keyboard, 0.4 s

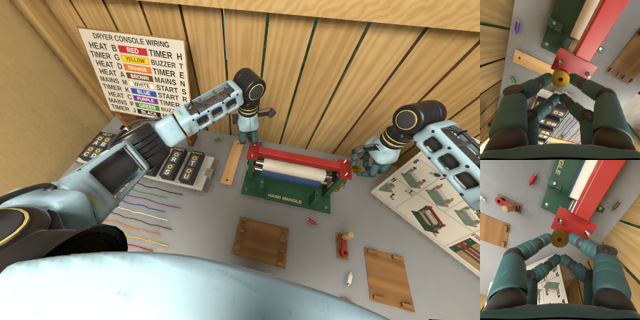R 401 508 304, 0 100 0, -20 0 98, 20, tips 19 -18 131, 19 18 131, -19 7 128, -19 -6 129. L 23 510 423, 0 100 0, 19 0 -98, 20, tips 18 19 131, 19 -18 131, -19 -6 131, -19 5 132. Base. Camera 1549, 0 84 55, 100 0 0

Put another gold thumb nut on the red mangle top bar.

R> x15 L> f1 x14
